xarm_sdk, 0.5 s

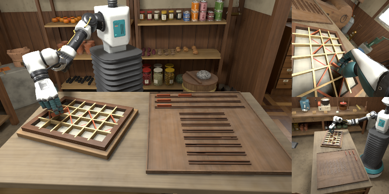R 571 -539 74, 5 12 -99, 100 -6 4, 0, tips 16 41 124, 22 56 125, 4 55 124, -9 38 59, -21 38 55. Base. Camera 1367 -602 531, -74 46 -50, 54 84 -3
arm.set_servo_cartesian([571.2, -538.8, 73.9, 177.4, -7.0, 86.7])
arm.set_gripper_position(2)
arm.move_thumb(15.6, 40.6, 124.2)
arm.move_index(21.5, 56.2, 125.0)
arm.move_middle(4.0, 55.4, 123.8)
arm.move_ring(-9.4, 38.0, 58.7)
arm.move_little(-20.9, 37.8, 54.5)
base.move(0.0, 0.0, 0.0)

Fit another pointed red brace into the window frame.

arm.set_servo_cartesian([569.9, -541.9, 72.9, 177.4, -7.1, 86.6])
arm.move_thumb(16.7, 54.0, 119.2)
arm.move_index(21.0, 49.9, 122.8)
arm.move_middle(4.4, 49.7, 121.1)
arm.move_ring(-9.5, 38.0, 58.7)
arm.move_little(-20.3, 38.1, 54.7)
base.move(0.2, 0.3, 0.0)
